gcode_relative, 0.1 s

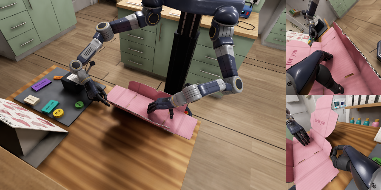R 563 -243 885, -38 59 -71, 85 53 0, 0, tips 33 78 95, 29 110 121, 6 40 64, -10 38 59, -22 37 55. L 514 66 874, 9 -3 -100, -4 100 -3, 96, tips 15 14 122, 21 -106 124, 4 -107 125, -13 -107 122, -28 -103 103. Base. Camera 1066 196 1609, -62 -27 -73, -44 90 4

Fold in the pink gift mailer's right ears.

T1 G91 G1 X0.0 Y2.4 Z0.0
T2 G91 G1 X0.0 Y0.0 Z0.0 A0.0 B0.0 C0.0 S90.0
